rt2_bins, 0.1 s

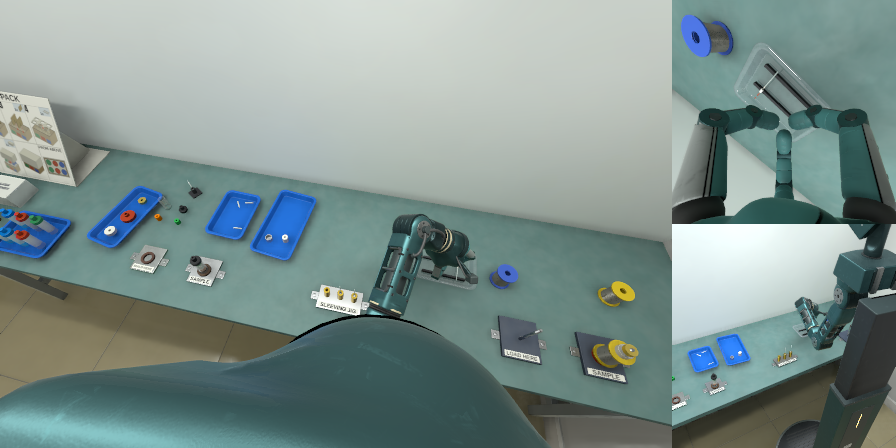R 521 -141 105, 22 -25 -94, -22 93 -30, 13, tips 0 -15 137, 13 7 137, -13 7 136. Base. Camera 96 24 816, 51 19 -84, 34 -94 0

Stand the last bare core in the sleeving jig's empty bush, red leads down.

0 133 120 123 137 130 116 232 128 128 128 128 128 128 128 128 128 128 128 128
